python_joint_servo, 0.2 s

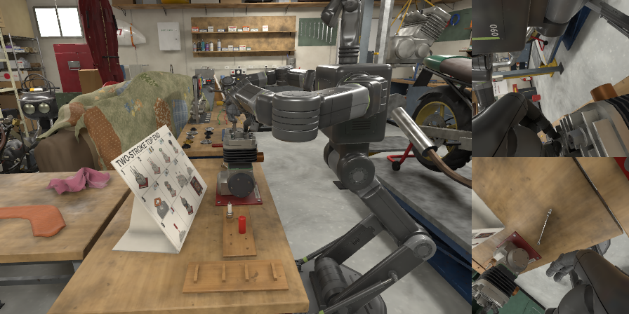R joints 102 71 -109 81 -32 89 -101, 411 -304 264, -26 97 0, 2 1 -100, 66, tips 15 6 124, 24 87 125, 6 88 126, -10 40 66, -21 39 59. L joints 89 48 -86 120 125 -48 -110, 348 5 250, 39 -63 -67, 88 48 7, 0, tips 15 -38 124, 16 -54 124, 7 -45 63, -10 -43 56, -21 -42 51. Torso joints 296. Base. Camera 364 1035 499, 3 -94 -33, -100 -3 -2
right.servo_j([1.788, 1.235, -1.897, 1.419, -0.567, 1.546, -1.761])
right.gripper.move(0.066)
right.move_thumb(0.015, 0.006, 0.124)
right.move_index(0.024, 0.087, 0.125)
right.move_middle(0.006, 0.088, 0.126)
right.move_ring(-0.010, 0.040, 0.066)
right.move_little(-0.021, 0.039, 0.059)
left.servo_j([1.562, 0.830, -1.502, 2.099, 2.186, -0.845, -1.928])
left.gripper.move(0.000)
left.move_thumb(0.015, -0.038, 0.124)
left.move_index(0.016, -0.054, 0.124)
left.move_middle(0.007, -0.045, 0.063)
left.move_ring(-0.010, -0.043, 0.056)
left.move_little(-0.021, -0.042, 0.051)
torso.move(0.296)
base.move(0.000, 0.000, 0.000)

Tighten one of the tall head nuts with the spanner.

right.move_thumb(0.014, 0.006, 0.125)
right.move_middle(0.006, 0.088, 0.125)
right.move_ring(-0.010, 0.040, 0.065)
left.servo_j([1.520, 0.779, -1.452, 1.999, 2.278, -0.997, -2.098])
left.move_thumb(0.016, -0.049, 0.120)
left.move_index(0.017, -0.047, 0.121)
left.move_middle(0.007, -0.044, 0.063)
left.move_ring(-0.011, -0.042, 0.056)
left.move_little(-0.021, -0.041, 0.052)
